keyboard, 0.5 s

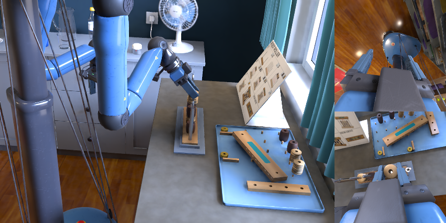R 131 624 1337, 65 76 -4, -7 0 -100, 37. L -273 767 1575, 0 100 0, 68 0 -73, 94. Base. Camera 832, 2 47 88, 100 -4 0

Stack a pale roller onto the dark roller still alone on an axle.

R> f77 x36
